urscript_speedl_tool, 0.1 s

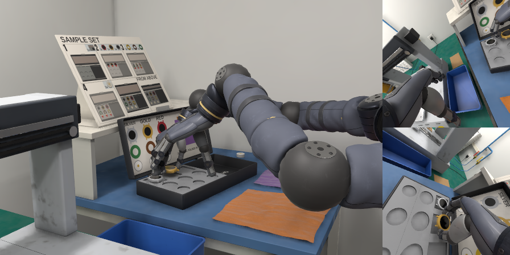R -66 362 1172, -6 99 10, -86 0 -51, 37, tips 15 20 124, 24 71 126, 6 72 125, -10 43 56, -22 41 51. L -14 267 842, 0 100 0, 97 0 -23, 96, tips 15 12 123, 21 -106 124, 4 -106 125, -13 -107 122, -28 -104 102. Base. Camera 432, 0 20 98, 100 0 0

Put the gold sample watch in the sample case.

speedl(in_tool([0.000, 0.000, 0.000, 0.00, 0.00, 0.00]), a=5) # right
rq_move(198) # right
set_thumb([0.000, 0.000, 0.000]) # right
set_index([0.000, 0.000, 0.000]) # right
set_middle([0.000, 0.000, 0.000]) # right
set_ring([0.000, 0.000, 0.000]) # right
set_little([0.000, 0.000, 0.000]) # right
speedl(in_tool([0.000, 0.000, 0.000, 0.00, 0.00, 0.00]), a=5) # left
rq_move(0) # left
set_thumb([0.000, 0.000, 0.000]) # left
set_index([0.000, 0.000, 0.000]) # left
set_middle([0.000, 0.000, 0.000]) # left
set_ring([0.000, 0.000, 0.000]) # left
set_little([0.000, 0.000, 0.000]) # left
set_base([0.000, 0.000, 0.00])
